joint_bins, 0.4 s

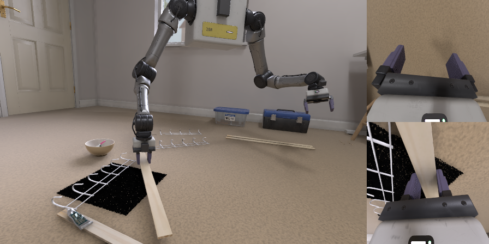R joints -4 28 -17 60 33 -54 -3, 286 -421 60, -3 0 -100, -4 100 0, 36. L joints -17 26 19 104 47 -68 120, 377 447 312, 49 -20 -85, -67 -70 -23, 94. Torso joints 9. Base. Camera 1124 -494 412, -94 28 -20, 28 96 5

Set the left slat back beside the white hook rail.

128 128 128 128 128 128 128 2 128 128 128 128 128 128 128 255 128 128 128 128
